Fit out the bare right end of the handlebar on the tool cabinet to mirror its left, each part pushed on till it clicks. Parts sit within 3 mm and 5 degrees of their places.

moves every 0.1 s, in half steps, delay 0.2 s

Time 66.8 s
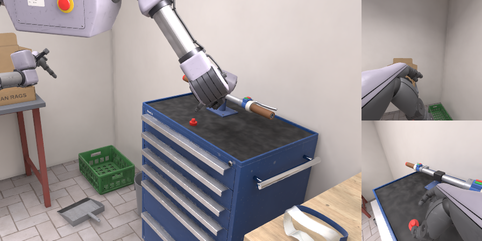C524 R527641599442579520541507591031t515515624i523578626m505544574r489540566l473538560e522580490 L362612628536567565560536429096t515512623i526395624m505394625r484394622l460398603e339585502

R500504500
hold
hold
hold
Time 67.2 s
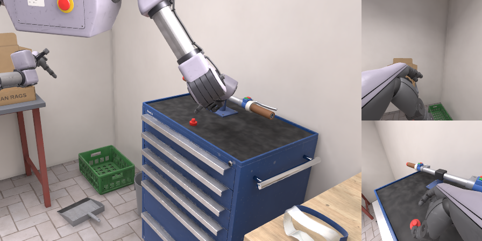C524 R527642599442579520541507591031t515515624i523578626m505544574r489540566l473538560e522581491 L362612628536567565560536429096t515512623i526395624m505394625r484394622l460398603e339585502

R493526501t500504500i500497500
R486550502t501505500i500496500l500500499
R480562504499500502500t501517498i499484497m500500498r500500498l500500498
R485558504t500501500i500498500m500499500r500501500l500500499
R489548504t500508499i499491498m500500499r500500499
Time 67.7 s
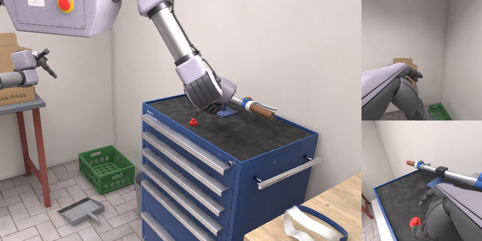C524 R525649599442579520541507591026t515518624i523575626m505544574r489540566l473538559e516586494 L362612628536567565560536429096t515512623i526395624m505394625r484394622l460398603e339585502

R490536502t500493501i501506501m500500501r500500501l500500501
R495520502t500495501
R498508499i501507501
Ri500503501
